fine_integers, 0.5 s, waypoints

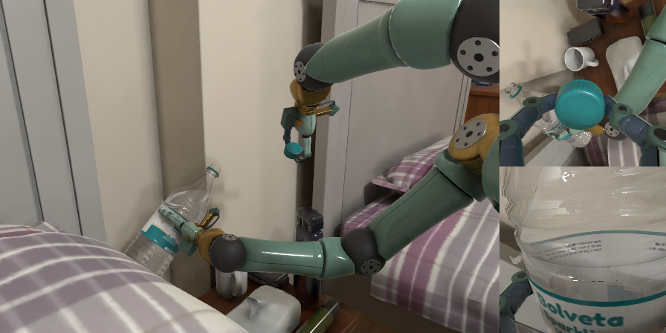R 635 -314 241, 69 -73 3, -42 -42 -80, 78, tips 0 -32 97, 0 57 91. L 399 -232 411, 10 -48 -87, -34 80 -49, 24, tips 0 16 95, 0 -19 96. Camera 504 416 605, -4 -95 -32, -100 4 0
63521,-31404,24128,-13710,16388,-21873,7801,0,-3170,9745,0,5721,9054,39854,-23234,41096,-5693,29806,-8013,2431,0,1612,9531,0,-1908,9602

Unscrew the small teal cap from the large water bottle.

64165,-30666,22216,-11076,16954,-20879,6284,0,181,8646,0,-2673,6870,39839,-23222,41099,-5694,29807,-8013,929,0,-1104,7918,0,2040,6851
